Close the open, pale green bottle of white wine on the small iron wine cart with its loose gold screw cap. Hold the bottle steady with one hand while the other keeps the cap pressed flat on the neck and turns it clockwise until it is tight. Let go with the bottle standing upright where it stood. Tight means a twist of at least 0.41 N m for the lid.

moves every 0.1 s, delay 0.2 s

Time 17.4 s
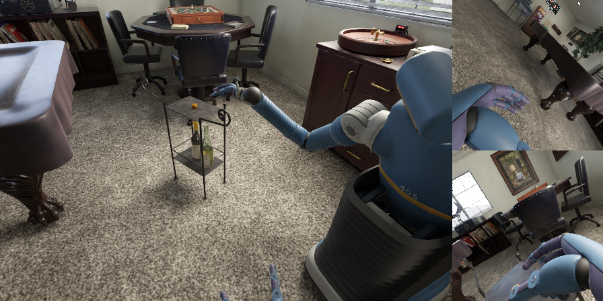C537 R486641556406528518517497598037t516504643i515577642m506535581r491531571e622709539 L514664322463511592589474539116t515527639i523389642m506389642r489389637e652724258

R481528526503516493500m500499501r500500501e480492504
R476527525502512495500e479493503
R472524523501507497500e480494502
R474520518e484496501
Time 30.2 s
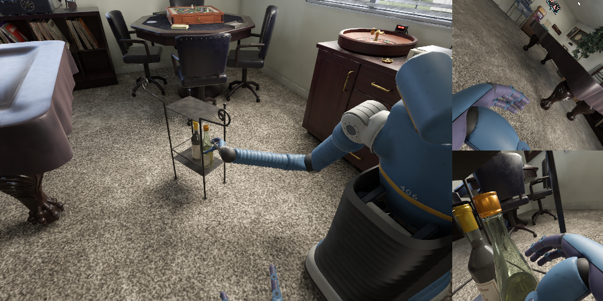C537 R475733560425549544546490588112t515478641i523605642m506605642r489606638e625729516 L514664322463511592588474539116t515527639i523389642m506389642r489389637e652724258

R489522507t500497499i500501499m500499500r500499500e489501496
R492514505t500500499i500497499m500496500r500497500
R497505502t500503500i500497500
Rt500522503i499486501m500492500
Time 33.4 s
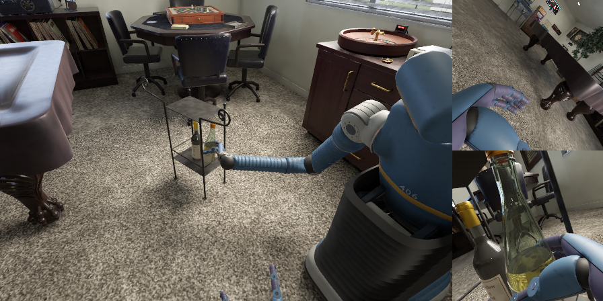C537 R471737561419534548546486588072t512503646i523589642m505592643r489595637e625730514 L514664322463511592589474539116t515527639i523389642m506389642r489389637e652724258

R509469492504499503500e507497505
R513468490e510497505
R520472484500498499500e517498503
R528479477499497497500e526498501
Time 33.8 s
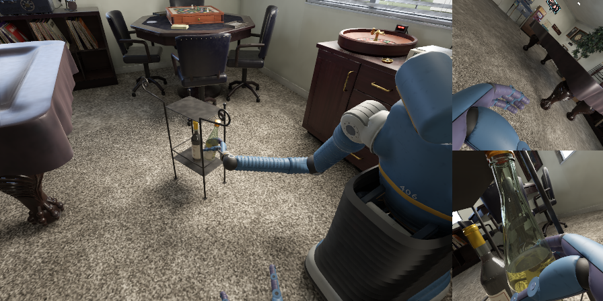C537 R475728559416525549546483587072t511503646i523589642m505592643r489595637e629730514 L514664322463511592589474539116t515527639i523389642m506389642r489389637e652724258

R534485473499496496500e533498500
R535486471499495496500e534497500
R534491469498495496500e533496499
R531494467498495496500e530496498
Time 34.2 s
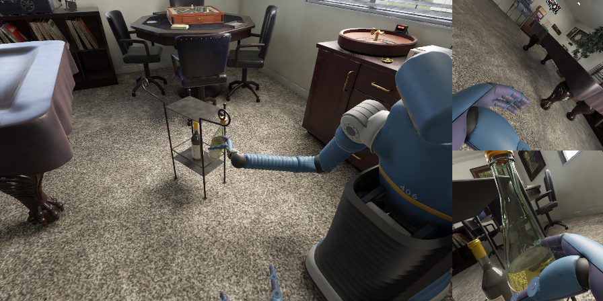C537 R485719549415527546542483589072t511503646i523589642m505592643r489595637e640729515 L514664322463511592589474539116t515527639i523389642m506389642r489389637e652724258

R524501463499493495500e526496496
R517512458499491495500e521498495
R509519454499490496500e515500495 L499505503499501501500r500503500
R505524454499490496500e511501494 L497519509498502501500t500493503i500505501m500502500
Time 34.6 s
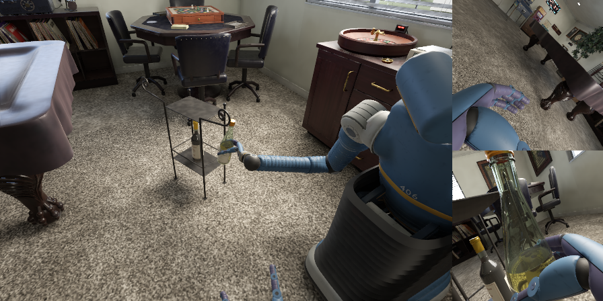C537 R498719535414533538534483592072t511503646i523589642m505592643r489595637e654728513 L514664322463511592589474539116t515527639i523389642m506389642r489389637e652724258

R503524454499490496500t506538500i498471495m500483496r501492500e507501495 L495531515497503502500t500499500i500502500m500501500r500501500
R503524453499490496500e505501495 L493540519496504503500t500496501i500503500m500502500r500501500
R503525453499489495500e504502495 L492546521495505504500t500502499i500500499
R502524454498489496500e502502495 L491548521495505504500t500501500
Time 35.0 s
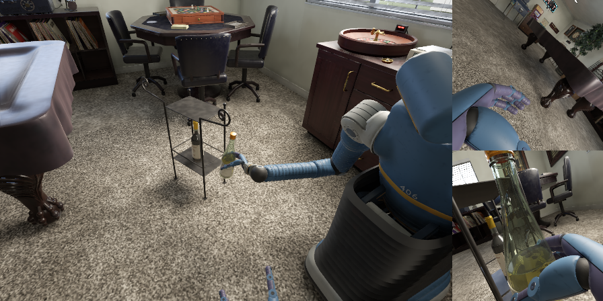C537 R500730515411538525520484597073t512503646i522589642m505592643r489595637e659728510 L512671326465513593590477537116t515523640i523392643m506390642r489391637e653726260

R501523454499489496500e500503495 L491547522496505504500i500499500m500501500
R499523454499489497500e497503495 L492547523496505503500
R498523453499489497500t503539500m501483497e494504495 L492548523495505503500
R497522453499489497500e492505495 L492547522495504504500
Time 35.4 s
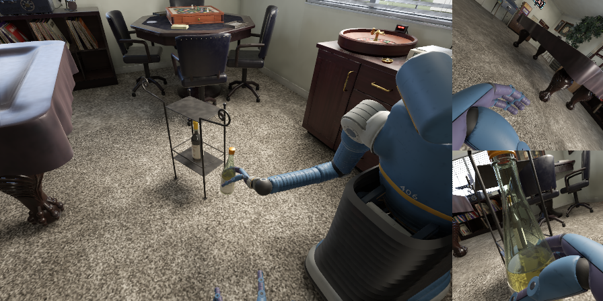C537 R500742494411543511505485599073t513503646i522589642m505592643r489595638e661729507 L509692335471517594594485531116t515525640i523392642m506391642r490392637e655729265

R497522453500489497500e490505495 L492547522495504504500
R496522454500489498500e489506494 L491547522495505503500
R495521454500488498500e487506493 L491546522495505503500
R493521453500488498500e485507493 L491547523495505504500
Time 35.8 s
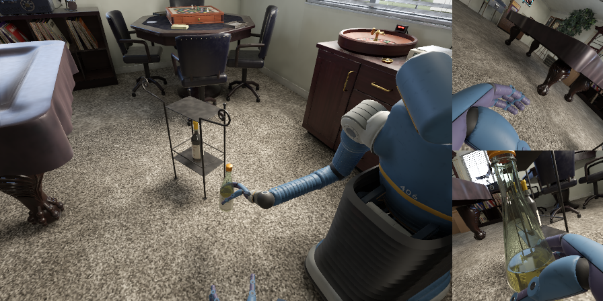C537 R498754474411546496489486598072t512504646i522589642m505592643r489595638e658732504 L505714345477522595596491525116t515525640i523392642m506392642r490392637e655732270

R493520453500488498500e483507492 L492547523495505504500
R493520453500489499500e482508491 L492547523495504503500
R492520454500489499500e480508491 L491547522495504503500
R492520453500488498500e479508490 L491547522495505504500
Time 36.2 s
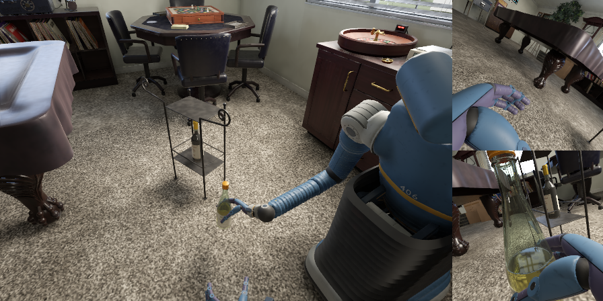C537 R495763455414548484475487596072t512504646i522589642m505592643r489595638e652735501 L502732353483527595598498519116t515525640i523392642m506392642r490392637e650733274

R492520453500488498500e479507489 L491546522495505504500
R492520453500489499500e478508487 L491547523495504504500
R492520454500489499500e477508487 L491547523495504503500
R493520456500489498500e478507487 L492547523495505503500
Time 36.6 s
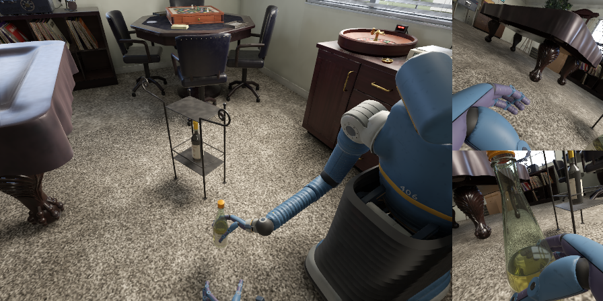C537 R492774435418549469459488590072t512504646i522589642m505592643r489595638e645738496 L499753363488533594599504511116t515525640i523392642m506392642r490392637e645736284

R494518464500491498500e481506487 L492543525495504503500
R495517475500494499500e485505488 L493539530496503503500
R498519486501496499500e490504491 L496533530
R499518493e494503492 L498523526
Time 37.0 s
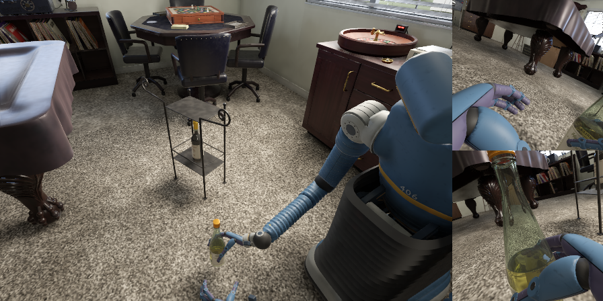C537 R488785413425549456445490583072t512504646i522589642m505592643r489595638e636742490 L495776374493539592599510503116t515525640i523392642m506392642r490392637e638739298

R501515498e497502493 L499512517
R501512500t503537500i499471496e498501495 L500503508
R501508501 L500499502
R501504500
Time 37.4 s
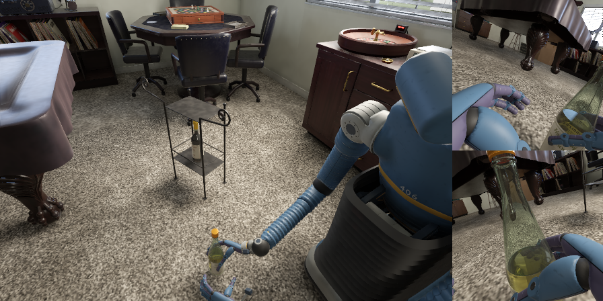C537 R487794409427550453442490581072t512504646i522589642m505592643r489595638e634743486 L493788385494540591599511502116t515525640i523392642m506392642r490392637e634740309

R501503501
R501504501500500500500
R501504501
hold
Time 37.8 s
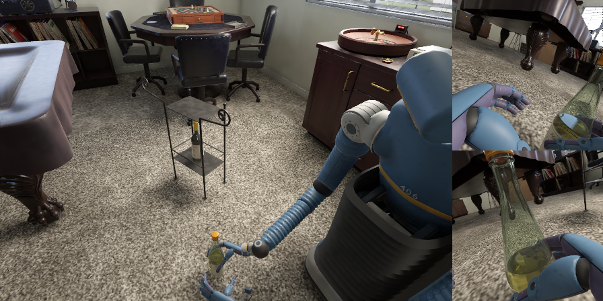C537 R487797409427550454442489580070t513506647i523589642m506592643r489595637e634743485 L493788386494541591599511502116t515525640i523392642m506392642r490392637e634740310

hold
hold
hold
hold
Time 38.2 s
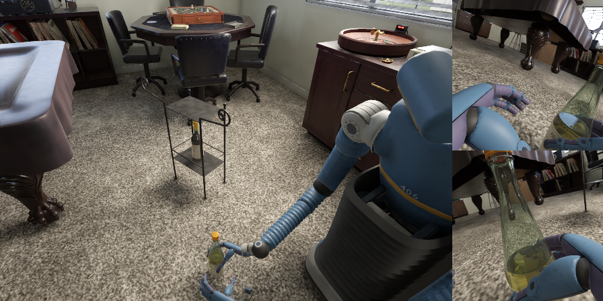C537 R487798409427550454442489580070t514505647i524589642m507592643r490595637e634743485 L494788386494541591599511502116t515525640i523392642m506392642r490392637e634740310

Rt499535499i497471495
L499495499
L499494499
hold
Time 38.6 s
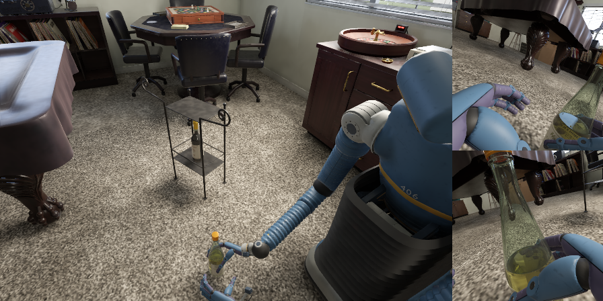C537 R487798409427550454442489580071t514505647i524589642m507592643r490595637e634743485 L493788386494541591599511502116t515525640i523392642m506392642r490392637e634740310

hold
hold
R500500502 L500497500
R500500501t500530502i498478498m499488498r500495500
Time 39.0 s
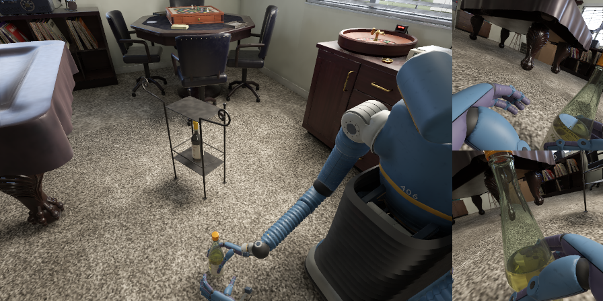C537 R487798409427550454442489580075t514501646i524589642m507592643r490595637e634743485 L493788385494541591599511502116t515525640i523392642m506392642r490392637e634740309

R499499501t500510502i499493500m500496500r500498500
Rt500499500i501500500m501500500r501500500
Rt500497499i500501500m500501500r500501500
Rt500498497i500501500m500501500
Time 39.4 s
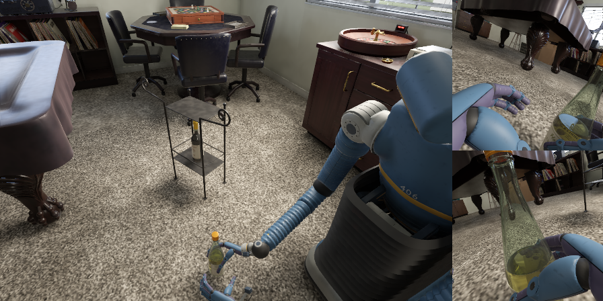C537 R487797409427550454442489580073t513503646i524589642m506592643r490595637e634743485 L493788386494541591599511502116t515525640i523392642m506392642r490392637e634740309

Rt500500498i500501500m500501500r500502500
Rt500500499i500503500m500503500r500503500
Rt500493499i500508500m500507499r500507500
Rt501484497i499513500m499511499r500509500
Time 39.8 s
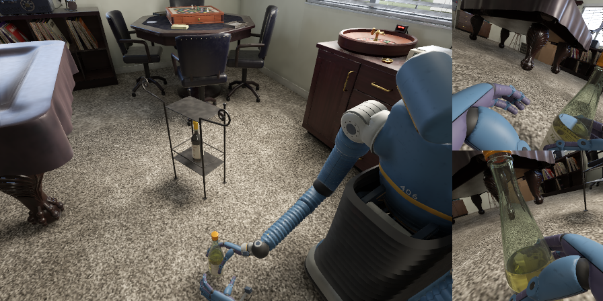C537 R487797409427550453442490580085t513494643i524592642m507594643r490597637e634743485 L493787385494541591599511502116t515525640i523392642m506392642r490392637e634740309

Rt502484496i499513500r500508500
Rt503489498i499506500m499504500r500503500
R501499500t501497499i499500500
Rt500500501i500498500r500498500
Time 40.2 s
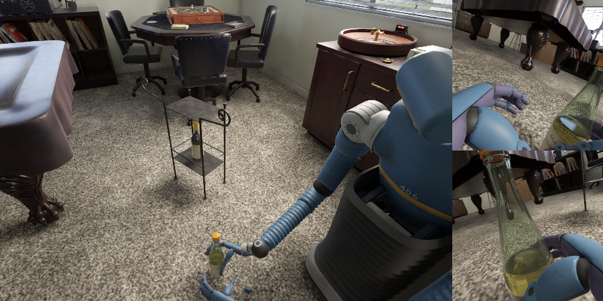C537 R487798409427550453442490581109t514481641i523605642m506605642r490606638e634743485 L493787385494541591599511502116t515525640i523392642m506392642r490392637e634740309

hold
R502497501
R511492508
R521486517500499500500e517491522
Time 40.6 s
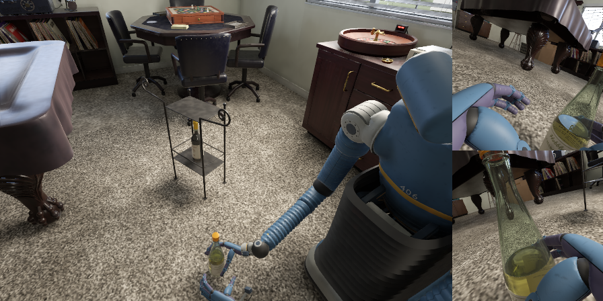C537 R487798409427550453442490581112t515478641i523605642m506605642r490606638e634743485 L493787385494541591599511502116t515525640i523392642m506392642r490392637e634740309

R525479523499496501500e519485536
R521473525497493502500
R511473521494488503500e513482537
R501473516493485505500e510485528
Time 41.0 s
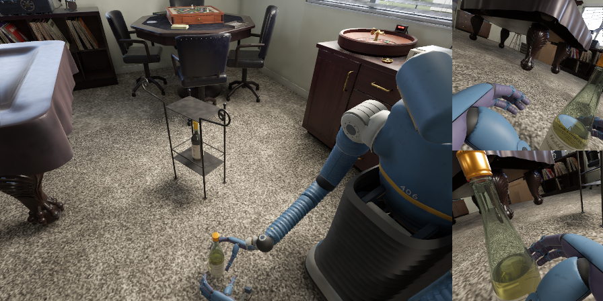C537 R494793415428549451440490579112t515479641i523605642m506605642r490605638e640740494 L493787386494541591599511502116t515525640i523392642m506392642r490392637e634740309

R496473512492484505500e508489519
R495473512492483505500e508491514
R496473512492483505500e509494508
R496473512492484505500e507497503
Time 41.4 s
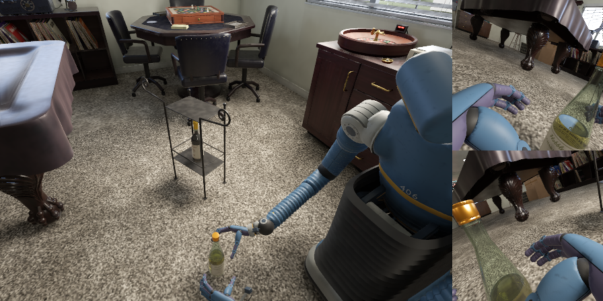C537 R497781421437540434426493567112t515479641i523605642m506605642r490605638e645733507 L493787385494541591599511502116t515525640i523392642m506392642r490392637e634740309

R495474512493484504500e504499500
R495476511493485504500
R496478508494488504500
R497484506495491503500
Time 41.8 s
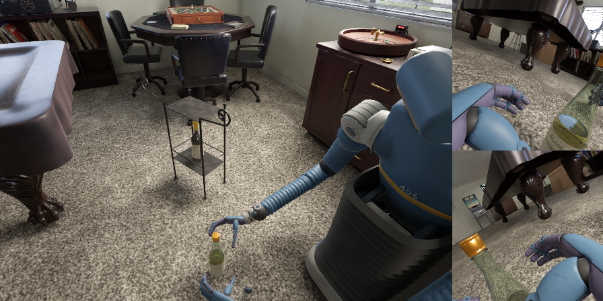C537 R496771425453529417412495547112t515479641i523605642m506605642r490605638e647730511 L493787385494541591599511502116t515525640i523392642m506392642r490392637e634740309

R498490504497495502500
hold
hold
hold
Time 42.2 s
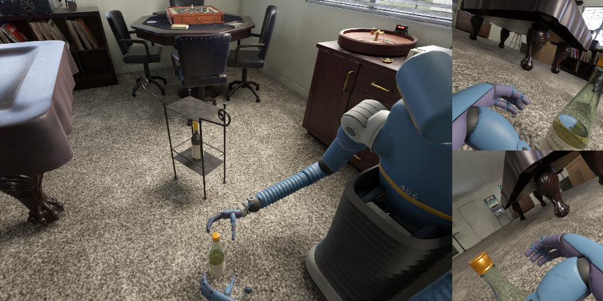C537 R495764427464521409407494536112t515479641i523605642m506605642r490605638e645729513 L493787386494541591599511502116t515525640i523392642m506392642r490392637e634740309

hold
hold
R500499499
hold
hold
